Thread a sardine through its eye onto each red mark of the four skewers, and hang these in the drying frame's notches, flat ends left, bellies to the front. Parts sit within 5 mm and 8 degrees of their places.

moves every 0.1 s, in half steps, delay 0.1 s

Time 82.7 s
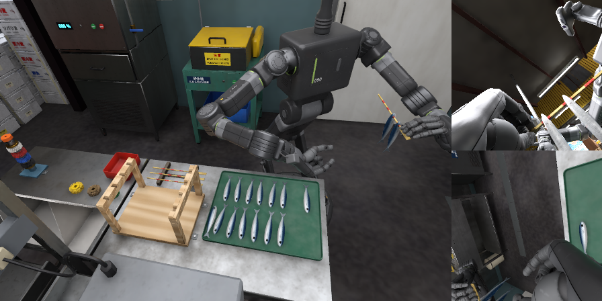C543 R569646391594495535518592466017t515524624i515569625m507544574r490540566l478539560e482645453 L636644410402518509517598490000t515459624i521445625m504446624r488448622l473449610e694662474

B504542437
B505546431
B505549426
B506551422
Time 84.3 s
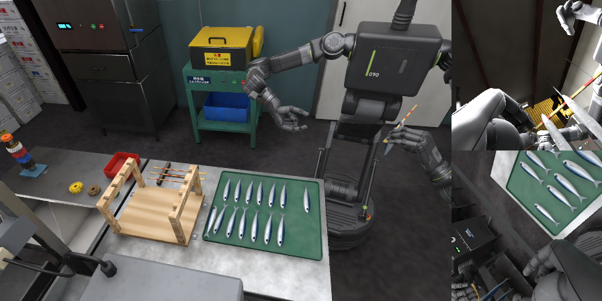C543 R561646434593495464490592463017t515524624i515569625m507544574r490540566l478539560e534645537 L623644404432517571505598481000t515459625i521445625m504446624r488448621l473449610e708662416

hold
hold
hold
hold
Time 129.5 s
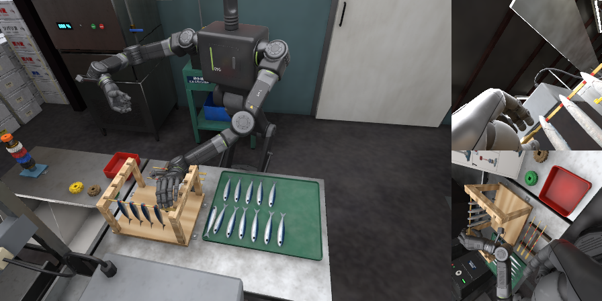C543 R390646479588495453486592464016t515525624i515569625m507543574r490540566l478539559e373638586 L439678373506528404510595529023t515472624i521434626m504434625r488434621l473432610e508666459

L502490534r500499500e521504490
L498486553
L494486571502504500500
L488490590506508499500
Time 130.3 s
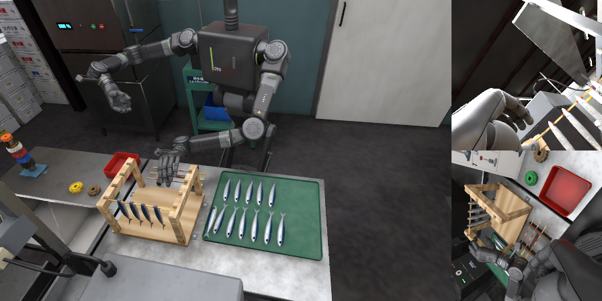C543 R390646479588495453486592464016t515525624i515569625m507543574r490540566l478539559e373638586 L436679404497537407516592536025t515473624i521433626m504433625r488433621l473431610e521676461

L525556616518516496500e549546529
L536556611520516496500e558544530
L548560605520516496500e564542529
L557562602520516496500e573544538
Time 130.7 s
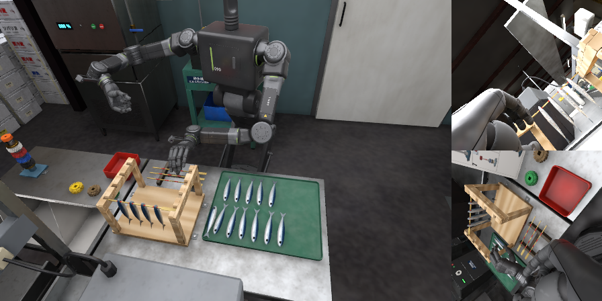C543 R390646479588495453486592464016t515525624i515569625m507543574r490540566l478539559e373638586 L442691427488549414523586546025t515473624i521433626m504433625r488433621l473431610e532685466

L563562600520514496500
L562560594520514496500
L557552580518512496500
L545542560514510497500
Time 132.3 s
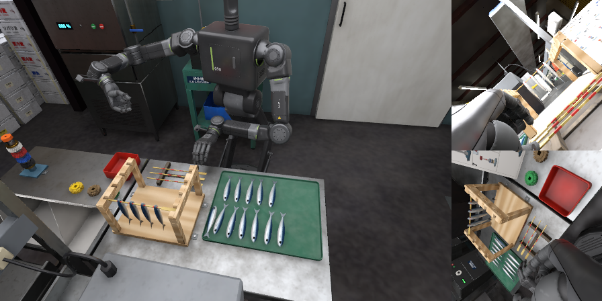C543 R390646480588495453486592464016t515525624i515569625m507543574r490540566l478539559e373638586 L457708451480564426533576557025t515473624i521433626m504433625r488433621l473431610e551693476

hold
L502504496e499496492
L501510492
L498520482
L495528476500502500500
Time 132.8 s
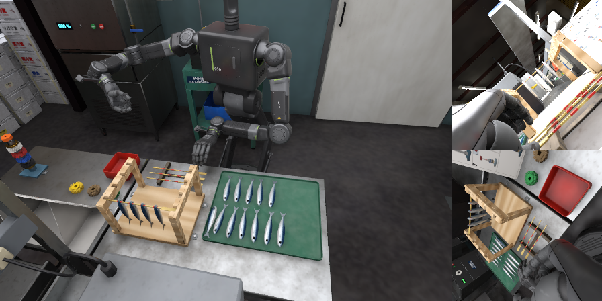C543 R390646480588495453486592464016t515525624i515569625m507543574r490540566l478539559e373638586 L457709450480564426533576557025t515473624i521433626m504433625r488433621l473431610e551693475

L495530472
L497526472
L498516480
L499510488
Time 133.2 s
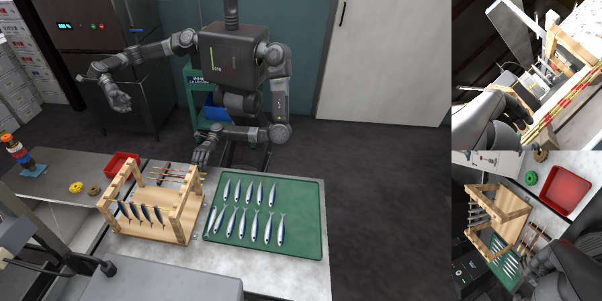C543 R390646480588495453486592464016t515525624i515569625m507543574r490540566l478539559e373638586 L456715444480564426533576556025t515473624i521433626m504433625r488433621l473431610e550692474

hold
L502500498
hold
Lt500496500i500506500m500505500r500504500l500505500
hold
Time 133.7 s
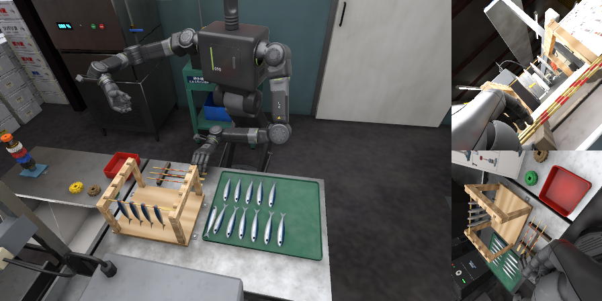C543 R390646480588495453486592464016t515525624i515569625m507543574r490540566l478539559e373638586 L455716443480564426533576556025t515473624i521433626m504433625r488433621l473431610e550692474

Lt500496500i500506500m500505500r500504500l500505500
Lt500496500i500506500m500505500r500504500l500506500
Li500506500m500505500r500504500l500506500
Lt500497500i500506500m500505500r500504500l500506500
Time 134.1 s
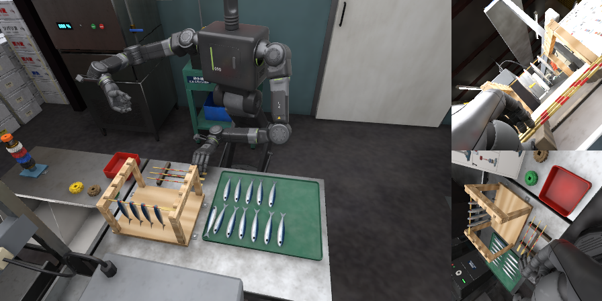C543 R390646480588495453486592464016t515525624i515569625m507543574r490540566l478539559e373638586 L455716443480564426533576556012t515468624i521441626m504440625r488438621l473438610e550692474

Lt500496500i500507499m500505500r500504500l500506499
Lt500496500m500505500r500504500l500506499
Lt500496500i500502500m500505500r500504500
Lt500496499i499503499m500501500r500507500l500504500
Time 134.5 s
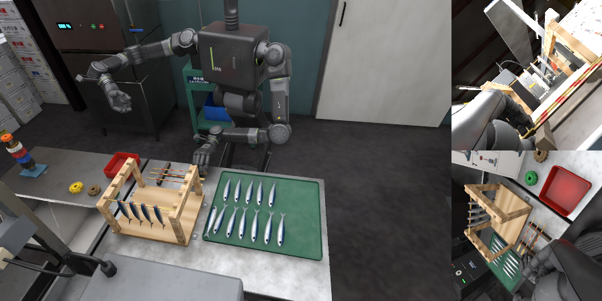C543 R390646480588495453486592464016t515525624i515569625m507543574r490540566l478539559e373638586 L455716443480564426533576556003t515465624i522447626m504446625r488443621l472446609e550692474

Lt501487495i499509496m500501498r500508500
Lt502479491i498514494m500503497
L502494500t502481492l500501500
L502484502t502481492i499515494
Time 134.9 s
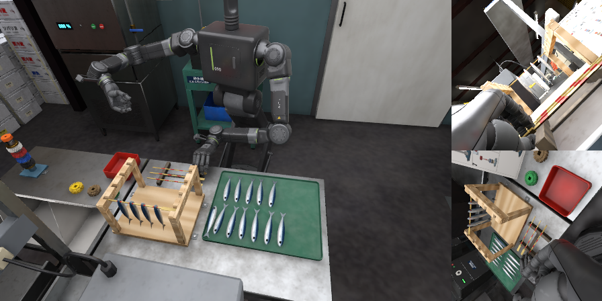C543 R390646480588495453486592464016t515525624i515569625m507543574r490540566l478539559e373638586 L455716443480564426533576556000t515461623i520447626m504448624r488451622l472449609e550692474

L502468504t502484494r501503498
L505452506t501488495i500512495m500502499
L505448506i498511495e499492488
L502456504r500502499
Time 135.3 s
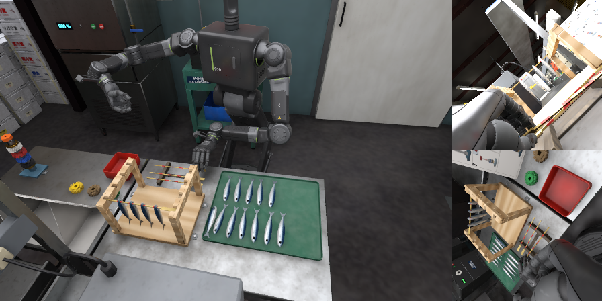C543 R390646480588495453486592464016t515525624i515569625m507543574r490540566l478539559e373638586 L456709444479564426533576556000t516462623i522448626m504448624r488451621l472449609e551691473

L502472502i499510496
L502488502
hold
hold
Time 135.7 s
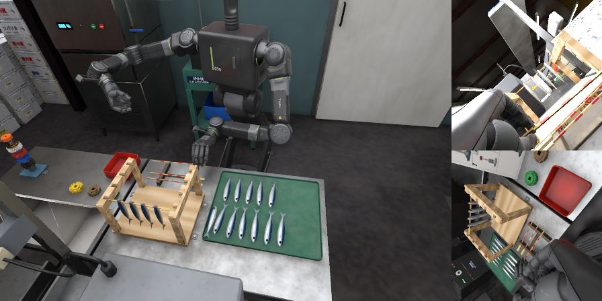C543 R390646480588495453486592464016t515525624i515569625m507543574r490540566l478539559e373638586 L456705445480564426534576556000t515462623i521447626m504449623r488451621l472449609e551691472

hold
hold
L502504498
L502510496502500502500
L501520494502500504500
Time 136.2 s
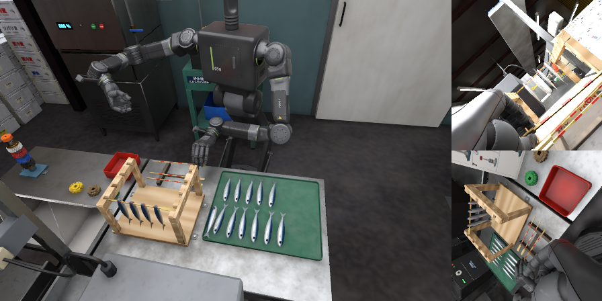C543 R390646480588495453486592464016t515525624i515569625m507543574r490540566l478539559e373638586 L456706445479564426533576557000t515462623i521448626m504449623r487451621l472449609e551691472

L501528492503500506500
L501536492501500508500
L499538492501500508500
L500532496
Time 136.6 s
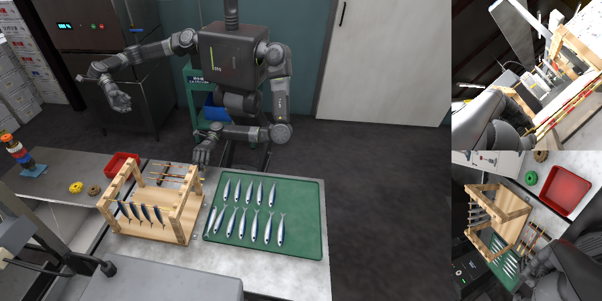C543 R390646480588495453486592464016t515525624i515569625m507543574r490540566l478539559e373638586 L455713443476564427530576557000t515462623i521448626m504449623r487451621l472449609e551692474

L502524498502500502500t500487496
L502514498
L502508498t500490497i499508497m500501500
Lt500497499i500503499r500501500
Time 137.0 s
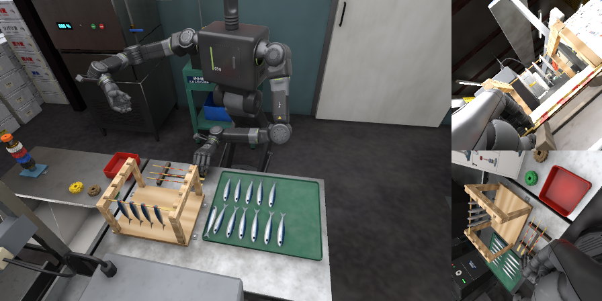C543 R390646480588495453486592464016t515525624i515569625m507543574r490540566l478539559e373638586 L455716443476564427529576558000t515462623i521447626m504448624r487451621l472449609e551692475

L502504500t500501500i500499500m500499500r500499500l500499500
Lt500502500l500498500
Lt500502500i500499500m500498500r500498500l500497500
Lt500503500i500499500m500497500r500497500l500497500
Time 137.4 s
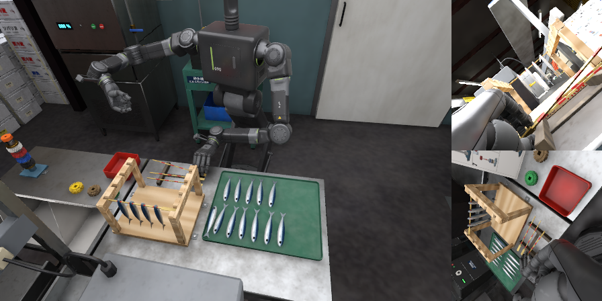C543 R390646479588495453486592464016t515525624i515569625m507543574r490540566l478539559e373638586 L455717443476565428529576558003t515463623i521445626m504447624r487450621l472448609e551692475

Lt500506500i500493500m500493500r500492500l500494500
Lt500509501i500484500m500489501r500487500l500485500
Li500487499m500490501
Li500494499r500490500
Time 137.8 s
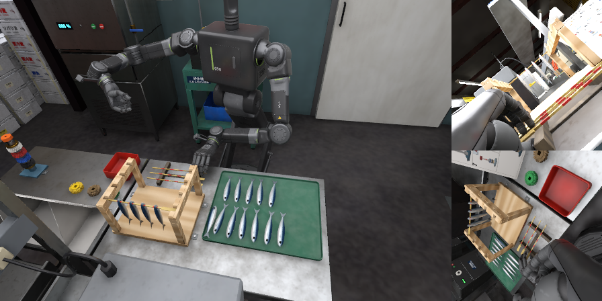C543 R390646480588495453486592464016t515525624i515569625m507543574r490540566l478539559e373638586 L455717443476565428529576558021t515471624i521432626m504437625r487438621l472435609e551692475

Li500501499l500496500
Lm500499500
Lt500502500
L502498502t500502500
L504494504t500503500
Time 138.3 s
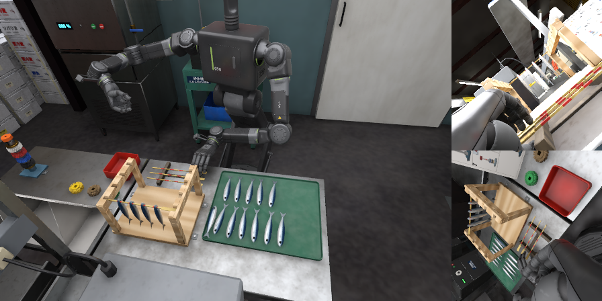C543 R390646480588495453486592464016t515525624i515569625m507543574r490540566l478539559e373638586 L455717443476565428529576558023t515472624i521433625m504434625r487433621l472431609e551692475

L505490510
L507484513t500501500e500500498
L508476521498500498500t500499500e500500498
L509470525497500494500e498500500
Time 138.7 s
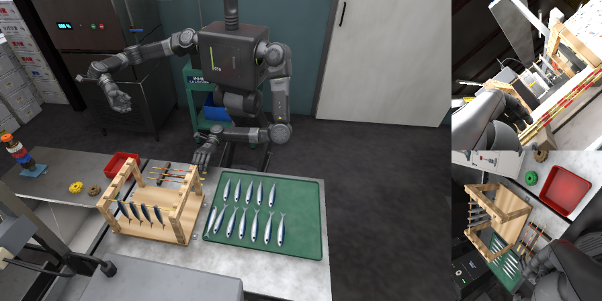C543 R390646480588495453486592464016t515525624i515569625m507543574r490540566l478539559e373638586 L456715445476565428529576558026t515474624i521433625m504434625r487433621l472431609e552692475

L507470527497500494500
L507474523497500494500
L504480516497500494500
L503486508
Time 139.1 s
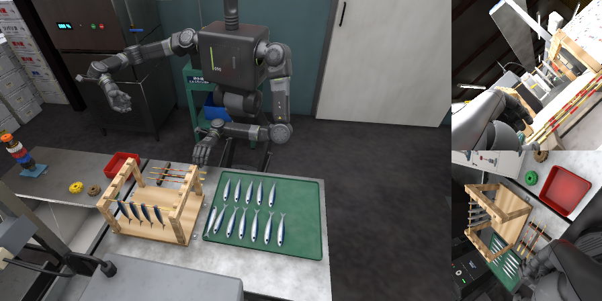C543 R390646480588495453486592464016t515525624i515569625m507543574r490540566l478539559e373638586 L457709450479564426533576556025t515473624i521433625m504434625r487433621l472431609e552693475

L502492504
hold
hold
hold
